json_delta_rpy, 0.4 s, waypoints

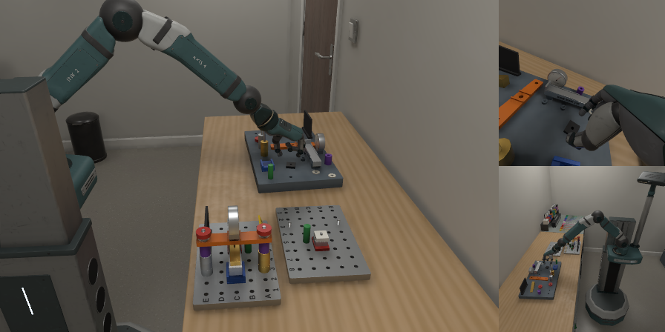R 236 -644 78, 32 -6 -95, -18 -98 0, 25, tips 15 19 125, 15 74 125, 6 44 74. Base. Camera -827 -480 596, 89 -4 -46, -5 -100 -2

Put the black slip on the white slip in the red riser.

{"arm": {"position": {"x": 0.1, "y": -0.1, "z": 0.1}, "rotation": {"roll": 0.0, "pitch": 0.1, "yaw": -0.1}, "grip": 0.42, "thumb": {"thumb_x": -0.5, "thumb_y": -13.6, "thumb_z": 1.0}, "index": {"index_x": -0.5, "index_y": 13.6, "index_z": 1.0}, "middle": {"middle_x": -0.1, "middle_y": 0.0, "middle_z": 0.1}}}
